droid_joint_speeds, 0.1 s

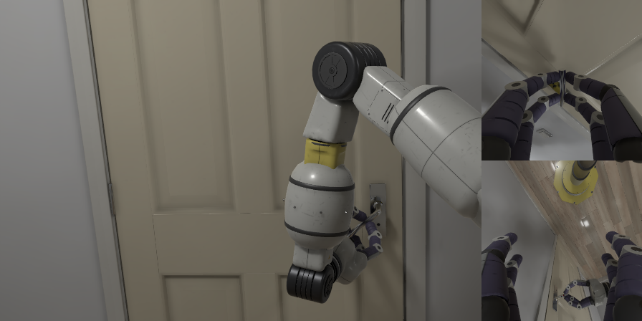R joints 119 -11 -81 86 119 -94 -46, 399 244 1179, 0 0 -100, -83 56 0, 202, tips 29 -117 235, 29 116 235, -29 116 235, -29 -116 235. L joints 130 34 141 121 -71 -98 50, 624 636 977, 92 -38 -5, 30 63 71, 9, tips 29 19 234, 29 -16 234, -29 -15 234, -29 17 234. Torso joints 598. Camera -1274 764 1810, 95 8 -31, 6 -100 -7

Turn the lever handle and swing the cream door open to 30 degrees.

[0.00, 0.02, 0.00, 0.02, 0.00, 0.00, 0.00, 0.00, 0.000, 0.000, 0.000, 0.000, 0.000, 0.000, 0.000, 0.000, 0.000, 0.000, 0.000, 0.000, 0.04, -0.13, -0.39, 0.01, -0.32, -0.13, -0.27, 1.00, 0.000, 0.000, 0.000, 0.000, 0.000, 0.000, 0.000, 0.000, 0.000, 0.000, 0.000, 0.000, 0.000]
